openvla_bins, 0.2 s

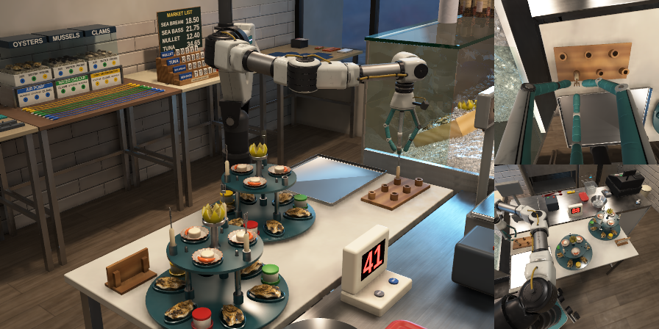R 522 -53 1998, 2 93 36, -98 10 -19, 27, tips 0 -20 199, 17 10 199, -17 10 199. Base. Camera 820, -2 -93 -36

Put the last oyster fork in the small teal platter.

129 151 137 128 128 128 42 128 126 129 131 130 129 125 129 129 128 128 128
